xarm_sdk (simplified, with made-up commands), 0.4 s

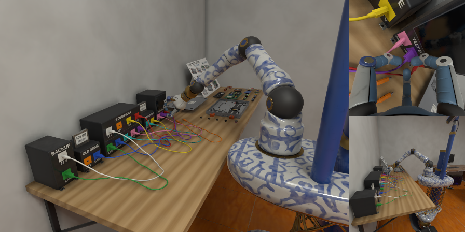R 664 -270 55, 74 0 -67, 33 -87 36, 23, tips 0 -20 133, 15 9 133, -18 10 133. Base. Camera 42 841 494, 43 -83 -34, -89 -45 -4
arm.set_servo_cartesian([663.7, -270.3, 55.4, 151.5, -40.1, 40.1])
arm.set_gripper_position(137)
arm.move_thumb(0.0, -20.2, 133.0)
arm.move_index(15.4, 8.9, 132.8)
arm.move_middle(-17.8, 9.8, 132.7)
base.move(0.0, 0.0, 0.0)

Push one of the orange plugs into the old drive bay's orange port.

arm.set_servo_cartesian([632.3, -270.8, 77.0, 154.1, -37.5, 38.0])
arm.set_gripper_position(104)
arm.move_thumb(0.0, -16.9, 132.0)
arm.move_index(13.5, 7.5, 131.8)
arm.move_middle(-14.1, 8.3, 131.9)
